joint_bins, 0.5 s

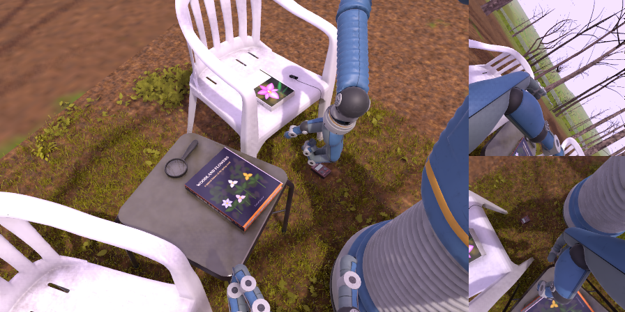R joints 33 68 101 132 33 84 103, 368 -459 576, 60 -50 -63, -60 26 -76, 36, tips 27 29 194, 30 112 179, 10 70 120, -18 65 106. L joints 94 46 40 106 82 -50 -93, 614 67 906, -13 -99 6, -99 12 -3, 154, tips 26 17 196, 37 -167 199, 7 -168 200, -22 -169 194. Torso joints 172. Camera 761 246 1483, -15 -61 -78, -97 24 0

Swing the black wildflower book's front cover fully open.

142 99 132 95 149 130 102 44 129 133 121 128 128 128 128 128 128 128 128 129 128 128 128 128 128 128 128 255 128 128 128 128 128 128 128 128 128 128 128 128 128
